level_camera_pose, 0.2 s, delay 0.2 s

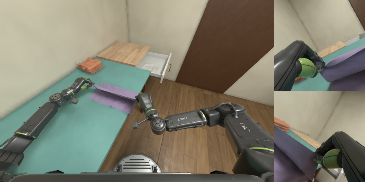R 5 467 357, -32 66 68, -14 -74 65, 0, tips 16 42 125, 21 53 126, 4 48 126, -12 47 122, -27 49 109. L -332 470 491, 39 67 64, -21 74 -64, 0, tips 14 -43 124, 21 -52 126, 3 -50 127, -13 -47 122, -28 -49 110. Base. Head 0 48. Camera 1363, 0 74 67, 100 0 0
R501617339468566568486426565000t500500500i500500500m500500500r500500500l500500500 L417617373539567564479574436000t500500500i500500500m500500500r500500500l500500500 B500500500 E500500

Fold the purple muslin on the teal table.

R499623333t501520492i498487494m500495497 L415624367540567563478574436000t503482493i499513495m501507496
